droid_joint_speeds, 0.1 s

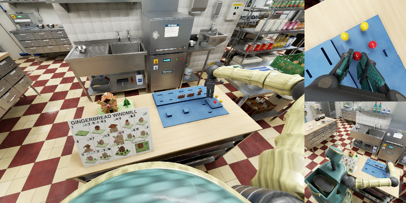R joints 102 60 59 81 90 83 -32, 765 -610 929, -14 -22 -97, -78 63 -3, 21. Torso joints 715. Base. Head -8 45. Camera 131 -12 1566, 70 -10 -71, -14 -99 0

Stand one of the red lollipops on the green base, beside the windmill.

[0.01, 0.00, 0.00, -0.01, 0.00, 0.01, -0.01, 0.90, 0.000, 0.000, 0.000, 0.00, 0.00, 0.00]
